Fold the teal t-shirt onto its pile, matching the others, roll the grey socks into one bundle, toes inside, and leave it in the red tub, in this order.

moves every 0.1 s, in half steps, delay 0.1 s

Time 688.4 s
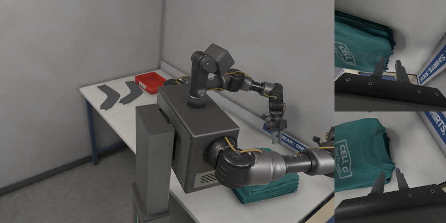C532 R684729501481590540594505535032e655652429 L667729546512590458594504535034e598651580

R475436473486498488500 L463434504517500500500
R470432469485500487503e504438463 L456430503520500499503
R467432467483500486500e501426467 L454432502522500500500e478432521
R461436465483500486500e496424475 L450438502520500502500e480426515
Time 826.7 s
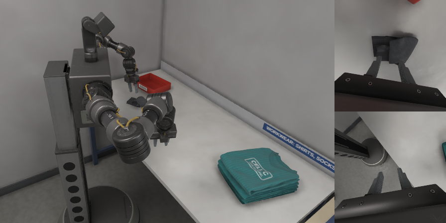C532 R505695491493594533598500519039e482631412 L453739691513599491580484442047e390648714

L525504481518508527503e624528504
L523502484516506523500e612492500
Re500500500 L517498493515504518500e598466496
L512496496514504515500e586466492
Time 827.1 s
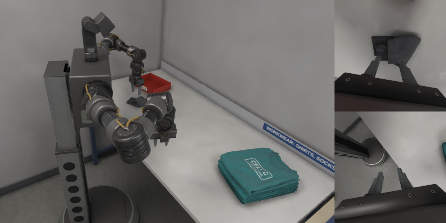C532 R505695491493594533598500519039e482630412 L457739688494600504578507438053e413652715

L513498492514504515500e587472488
Re500502500 L518500488515506518500e605472476
L522500489516506519503e606476471
L519498491512504514500e581482471
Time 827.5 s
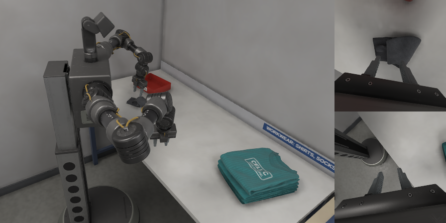C532 R505695491494594533598500519039e482631412 L460739687484598514574522437053e432646713

L509498494508502510500e549488483
hold
hold
hold
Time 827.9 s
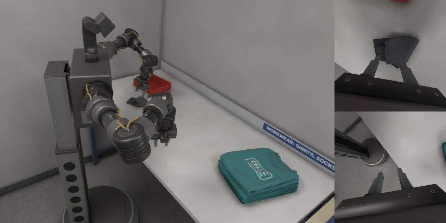C532 R505695491493594534598500519039e482631412 L463738685477595521571531437056e444643708

hold
hold
hold
hold
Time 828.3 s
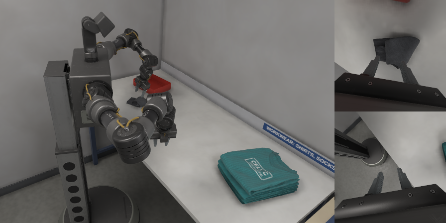C532 R505695491493594533598500519039e482631412 L463739686477595521571531437056e444643708

hold
L507502497
L515506493e521492490
L525510488498500499500e529486486
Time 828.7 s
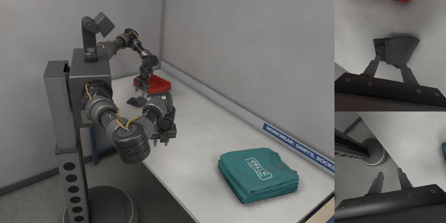C532 R505695491493594533598500519039e482631412 L463739685477595521571531437056e444643708

L535516485e541486480
L539522486500498497500
L536528486498498496497
L530534489
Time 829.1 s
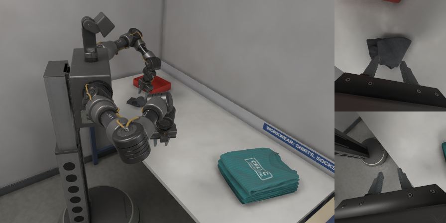C532 R505695491494594534598500519039e482630412 L470742683477595520572530437056e452641704

L520536492498500496500
L510538497498500496500
L502540501498500496500
L499540502497500498500
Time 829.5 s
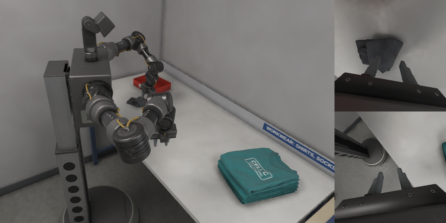C532 R505695491493594533598500519039e482630412 L474749681479596518573528437053e456646702

L497536500
L500526500
L500516500500500497500
L500508500
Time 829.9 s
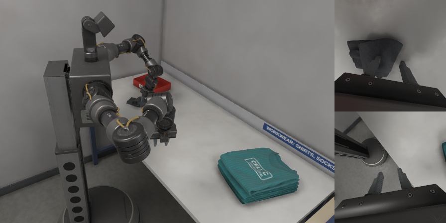C532 R505695491493594533598500519039e482630412 L474757681480596517573526437053e456651702

hold
hold
hold
L500502500497500498500
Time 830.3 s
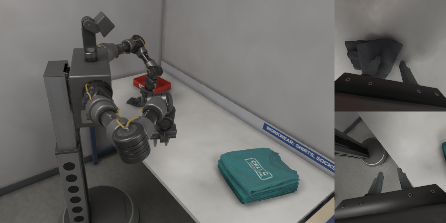C532 R505695491493594534598500519039e482630412 L474758681481597517573525437053e455652703

L499502502495500494493
L496502502498500496500
L495500504502500501487
L494500505504500505500
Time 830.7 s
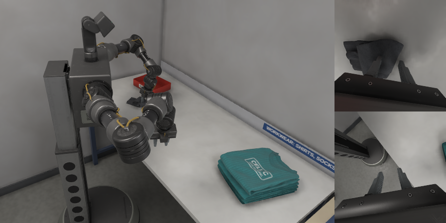C532 R505695491493594533598500519039e482630412 L474758682483597515574523436041e453652704

L497500505505500506494
L495500504507500507500
L495500504507500507492
L494500505508500510500e530498482
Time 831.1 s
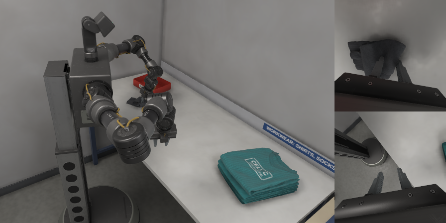C532 R505695491493594534598500519039e482630412 L473758683478596519572529437028e456652702

L494500505509500511494
L494500505511500512500
L494500505514500515495
L494500505515500518500
